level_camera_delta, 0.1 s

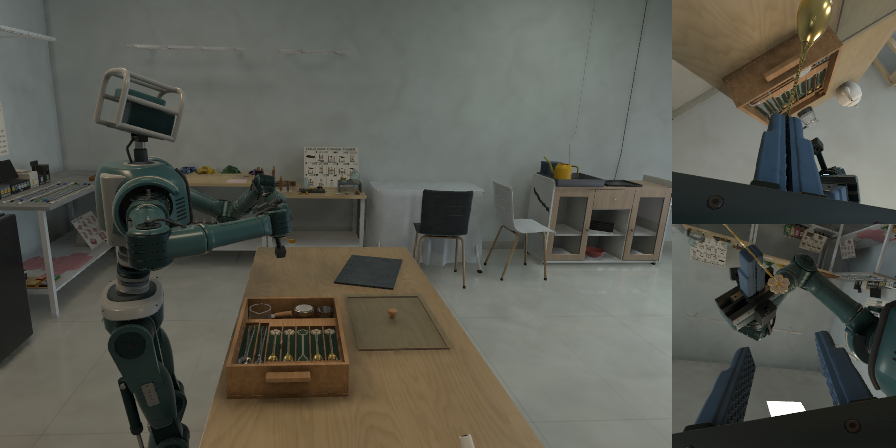R -193 333 1317, -29 18 94, -84 42 -34, 50. L -180 406 1453, 26 56 -78, 75 -63 -20, 1. Base. Camera 1577, 1 25 97, 100 -2 0

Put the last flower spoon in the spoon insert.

R493489513519496499500 L482470491464493505499
